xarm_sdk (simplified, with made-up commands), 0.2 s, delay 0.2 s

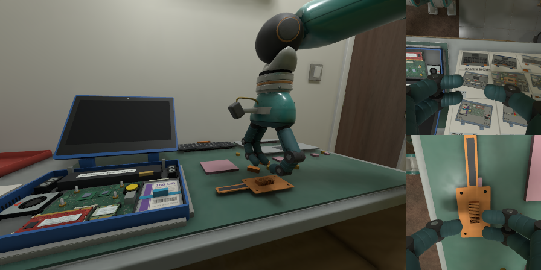R 404 -212 47, 0 1 -100, 100 -1 0, 23, tips 0 -22 129, 12 18 130, -12 18 130. L 371 342 248, 0 1 -100, 1 100 1, 24, tips 0 22 129, 12 -20 131, -12 -20 130. Base. Camera 188 -24 164, 95 -25 -18, -25 -97 0
right.set_servo_cartesian([404.4, -211.8, 47.4, -180.0, -0.4, 89.7])
right.set_gripper_position(152)
right.move_thumb(0.0, -21.8, 128.8)
right.move_index(11.5, 17.9, 130.0)
right.move_middle(-11.5, 17.9, 130.0)
left.set_servo_cartesian([370.9, 342.0, 248.3, 179.5, -0.1, 179.7])
left.set_gripper_position(165)
left.move_thumb(0.0, 21.5, 129.3)
left.move_index(11.5, -19.7, 130.7)
left.move_middle(-11.5, -20.4, 130.5)
base.move(0.0, 0.0, 0.0)

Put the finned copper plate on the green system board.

right.set_servo_cartesian([406.4, -209.8, 34.7, -180.2, -0.3, 89.7])
right.set_gripper_position(163)
right.move_thumb(0.0, -20.8, 128.9)
right.move_index(11.5, 20.4, 130.8)
right.move_middle(-11.5, 20.4, 130.8)
left.set_servo_cartesian([370.6, 342.0, 248.3, 179.5, -0.1, 179.7])
left.set_gripper_position(164)
left.move_thumb(0.0, 22.1, 129.3)
left.move_index(11.5, -19.6, 130.8)
left.move_middle(-11.5, -20.3, 130.5)
base.move(0.0, 0.1, 0.0)
